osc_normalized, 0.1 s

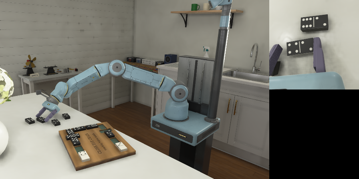R 772 -385 21, 82 10 -56, 12 -99 0, 69. Base. Camera 1201 719 488, -69 -67 -27, -70 72 3

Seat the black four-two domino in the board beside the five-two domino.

[0.000, 0.000, 0.000, 0.000, 0.000, 0.000, -0.49, 0.000, 0.000, 0.000]
